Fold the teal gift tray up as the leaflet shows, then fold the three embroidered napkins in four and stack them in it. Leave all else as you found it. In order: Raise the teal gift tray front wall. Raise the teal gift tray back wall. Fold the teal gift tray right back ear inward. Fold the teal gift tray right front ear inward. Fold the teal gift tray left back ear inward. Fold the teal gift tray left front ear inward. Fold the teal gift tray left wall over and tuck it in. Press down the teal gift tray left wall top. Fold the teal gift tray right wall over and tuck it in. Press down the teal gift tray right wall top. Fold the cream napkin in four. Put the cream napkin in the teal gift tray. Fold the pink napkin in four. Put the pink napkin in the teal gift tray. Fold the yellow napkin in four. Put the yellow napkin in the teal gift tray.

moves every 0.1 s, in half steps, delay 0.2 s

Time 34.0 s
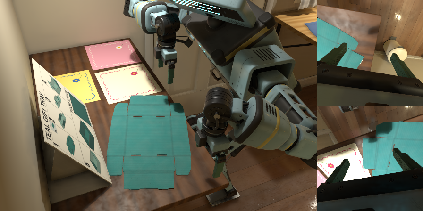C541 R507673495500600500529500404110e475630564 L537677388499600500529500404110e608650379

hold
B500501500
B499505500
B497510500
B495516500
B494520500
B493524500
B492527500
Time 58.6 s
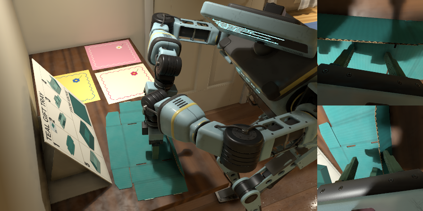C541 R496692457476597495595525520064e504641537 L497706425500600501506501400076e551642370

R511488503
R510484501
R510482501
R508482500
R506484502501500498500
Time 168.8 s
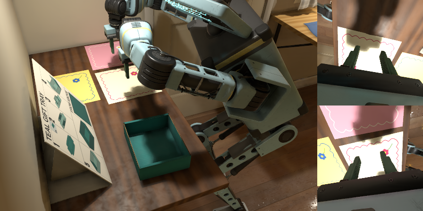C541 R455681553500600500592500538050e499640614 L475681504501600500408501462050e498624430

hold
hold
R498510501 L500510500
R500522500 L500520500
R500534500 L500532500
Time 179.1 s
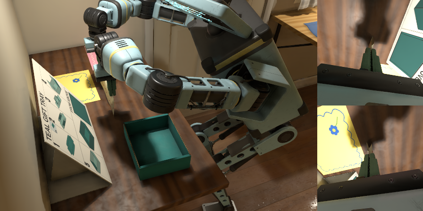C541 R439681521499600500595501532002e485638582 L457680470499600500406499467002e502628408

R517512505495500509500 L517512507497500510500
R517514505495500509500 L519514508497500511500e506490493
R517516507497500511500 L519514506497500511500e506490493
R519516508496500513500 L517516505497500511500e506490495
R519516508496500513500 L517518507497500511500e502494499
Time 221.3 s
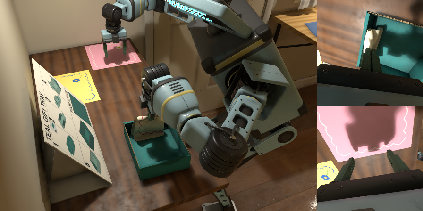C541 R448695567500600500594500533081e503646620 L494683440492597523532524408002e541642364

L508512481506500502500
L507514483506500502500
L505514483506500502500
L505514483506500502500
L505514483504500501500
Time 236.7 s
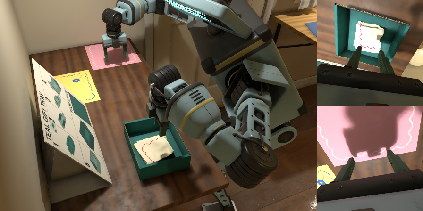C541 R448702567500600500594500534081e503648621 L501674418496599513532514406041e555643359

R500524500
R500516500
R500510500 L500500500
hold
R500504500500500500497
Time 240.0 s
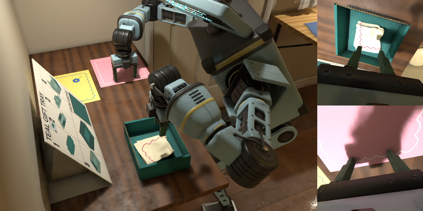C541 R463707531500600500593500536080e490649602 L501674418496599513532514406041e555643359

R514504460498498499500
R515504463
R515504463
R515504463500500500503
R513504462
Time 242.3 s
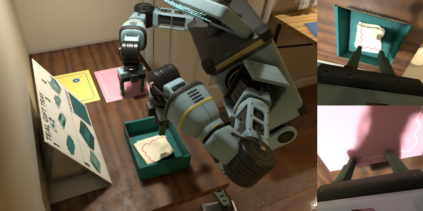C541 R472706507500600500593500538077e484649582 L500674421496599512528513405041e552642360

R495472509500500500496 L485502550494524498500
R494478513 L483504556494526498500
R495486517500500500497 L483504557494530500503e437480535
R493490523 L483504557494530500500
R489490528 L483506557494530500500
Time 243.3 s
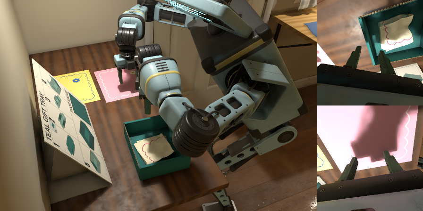C541 R468697519500600500593500537065e487645593 L491677450500600501477501403044e520636379

R485496542500500500496 L483510557500530500503e461496545
R486498540 L481510557502530501500e465494546
R484498539 L483510557500530500500
R485498537 L483512557500530500500
R485500535500500500496 L481514557502530501500
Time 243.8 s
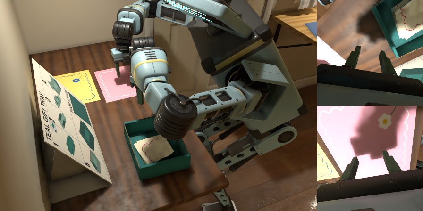C541 R463696530500600500593500537061e491644602 L486679466501600500450500413047e508635393

R485502535 L481514557502530501500
R485502535 L483516557500530500500
R485500537 L483518556500530500500
R485500537500500500496 L483520556499530502503
R485502535 L484520554499530502500
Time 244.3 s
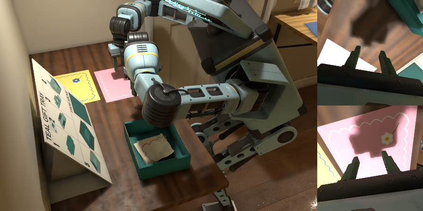C541 R459696540500600500593500537057e494646608 L481684482501600500427500431047e500638408

R485504535 L484522554502530501500e484508547
R486504533 L484524552502528501500
R486504533500500500497 L485526550500526500500
R489506530e512498516 L486532548500520500500
R492508527e511496514 L487538544500514500500
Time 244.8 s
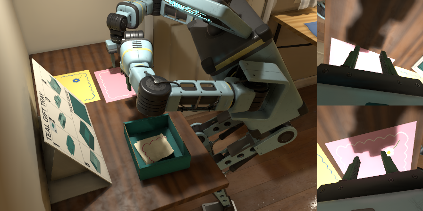C541 R455697550500600500593500537050e497647613 L477690496500600500411500454050e495641422

R494512521 L490538534502510501500
R495514515 L492532527502508501500
R497512510 L495522517
R498506506 L497514511499502502500
R499504504
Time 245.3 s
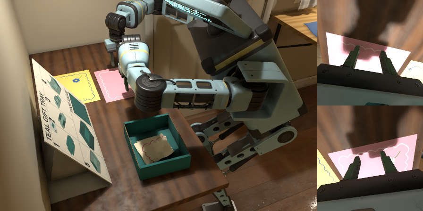C541 R453700555500600500593500537050e500647616 L474699505501600500407501462050e493646430

hold
hold
hold
R500508500 L500508500
R500516500 L500516500
R500522500 L500522500
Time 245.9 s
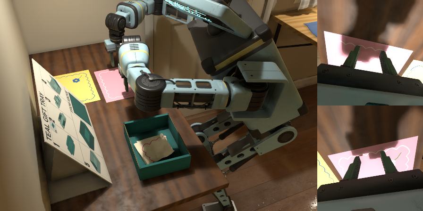C541 R453701555500600500593500537050e500648616 L474700505500600500407500463050e493647431

R500522500 L500524500
R501522498 L502522501
R500520500 L502518501
R500512500 L500510500
hold
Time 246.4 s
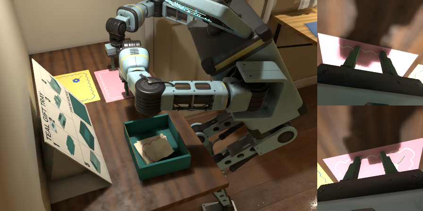C541 R453707555500600500593500537050e500651616 L474706506500600500407500463050e493650431

hold
R500504500500500500493 L500502500500502500495
hold
L500502500500500500500
hold
hold
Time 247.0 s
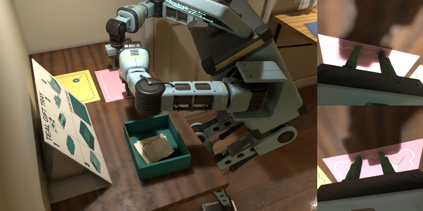C541 R453707555500600500593500537043e500651616 L474706506500600500407500463045e493651431

L498502499
hold
R500504500500500500503
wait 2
R500504500500500500497
hold
R500504500500500500490
hold
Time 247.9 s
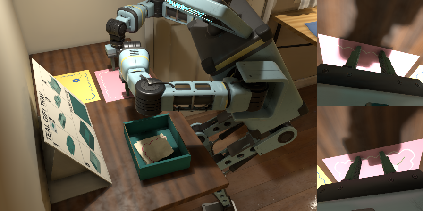C541 R453707555500600500593500537043e500651616 L474706506500600500407500463045e493651431

R499504502500500500510
hold
hold
hold
hold
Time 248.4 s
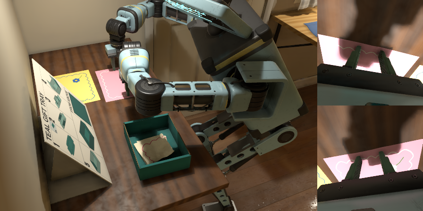C541 R453707555500600500593500537045e500651616 L474706506500600500407500463045e493651431

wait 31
R500504500500500500492 L500502500500500500491
hold
hold
L498502499500500500503
R500504500500500500494 L498502499500500500496
hold
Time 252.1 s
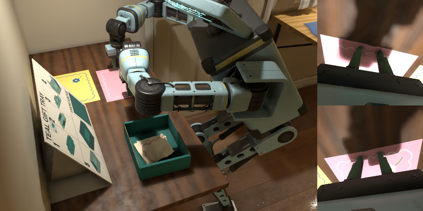C541 R453707555500600500593500537037e500651616 L474706506500600500407500463036e493651431

hold
hold
R498504499500500500494 L500502500498500499492
hold
R499504502
hold
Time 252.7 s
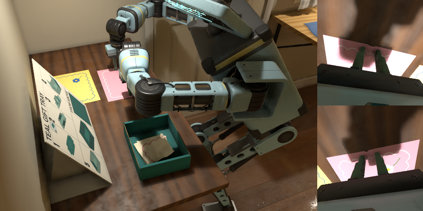C541 R453707555500600500593500537025e500651616 L474706506500600500407500463024e493651431

R500504500500500500494 L500502500500500500495
hold
hold
hold
R499504502500500500494 L498502499500500500494
hold
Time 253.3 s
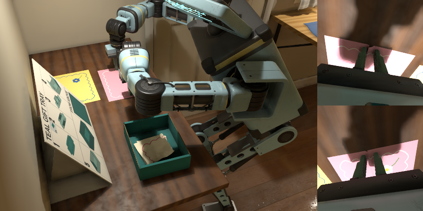C541 R453707555500600500593500537019e500651616 L474706505500600500407500463020e493651431

hold
L500502500
R500504500500500500495 L500502500500500500495
hold
hold
hold
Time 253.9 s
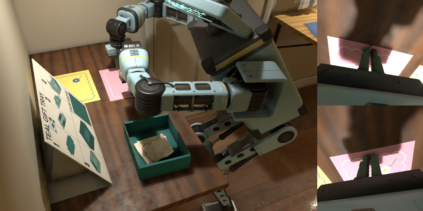C541 R454707555500600500593500537007e500651617 L474706505500600500407500463007e493651431

R500504500500500500495 L500502500500500500495
hold
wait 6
R498500501 L500498500
R498496501 L498494499e500490500
R500486500 L498484501e500486500
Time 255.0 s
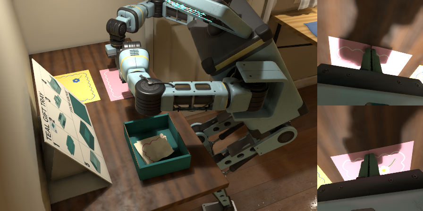C541 R453707555500600500593500537000e500651617 L474706505500600500407500463002e493651431

R501476498 L500476500e500484500
R500470500 L502472501
R500480500 L500480500
hold
hold
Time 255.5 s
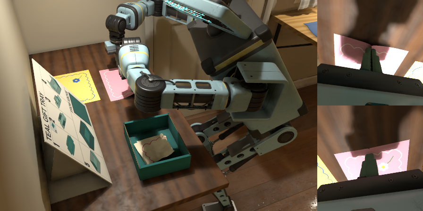C541 R453702555500600499593500537000e500649617 L474700505500600500407500463002e493647431

R500500500 L500500500
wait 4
R501500498500500500520
R502500494500500500540
R502500492
R500500494
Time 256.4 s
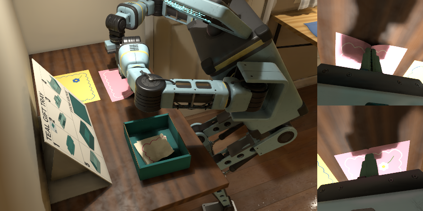C541 R453701555500600500593500537006e500649616 L474700505500600500407500463002e493647431

hold
hold
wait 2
R502504501500500500492
R501506502500500500478
R499510504
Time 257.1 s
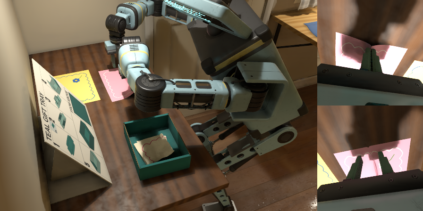C541 R454701554500600500593500537040e499649616 L474700505500600500407500463002e493647431

R499512504500500500490
R499512502
R499512502
R500512500
R500512500
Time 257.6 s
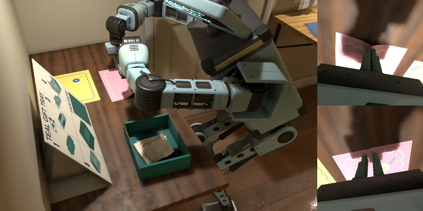C541 R453704555500600500593500537013e499651616 L474700505500600500407500463002e493647431

R500510500
R500508500
hold
hold
hold
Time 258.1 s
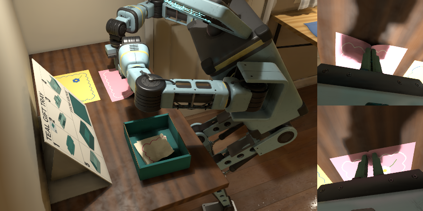C541 R453707555500600500593500537013e499652616 L474700505500600500407500463002e493647431

hold
R500502500500500500503
hold
R500502500500500500503
hold
R500502500500500500503
hold
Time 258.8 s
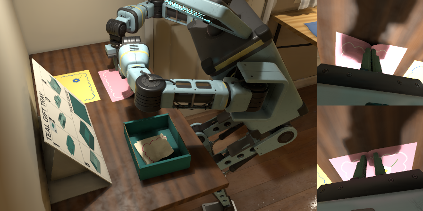C541 R453707555500600500593500537019e499652616 L474700505500600500407500463002e493647431

R500502500500500500503
hold
R500502500500500500504
hold
R502502501500500500503
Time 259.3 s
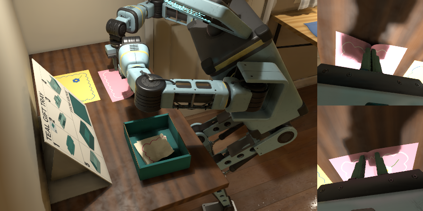C541 R453707555500600500593500537028e499652616 L474700505500600500407500463002e493647431

hold
R500502500500500500503
hold
R500502500500500500503
hold
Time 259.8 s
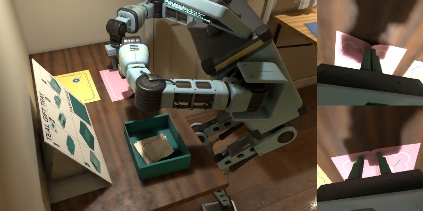C541 R454707555500600500593500537034e499652616 L474700505500600500407500463002e493647431

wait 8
R500496500
R500492500500502500500
R502490501
R504490501500502500500
R508494502500504500500
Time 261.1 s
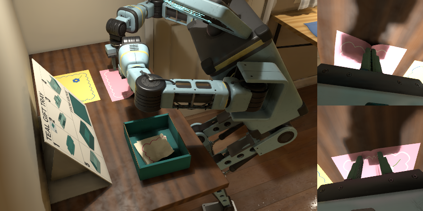C541 R454706555500600500593500536037e499651616 L474700505500600500407500463002e493647431

R510498503500504500500
R508504502
R504510501
R502512501
R500512500
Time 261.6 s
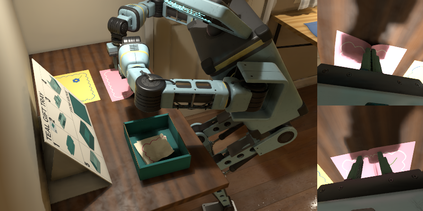C541 R456705555500600500594500534037e500651617 L474700505500600500407500463002e493647431

hold
R500504500
hold
hold
R500504500500500500496
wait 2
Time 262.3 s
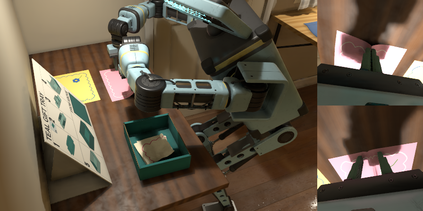C541 R456707555500600500594500534037e500652617 L474700505500600500407500463002e493647431

hold
R500504500500500500497
hold
hold
hold
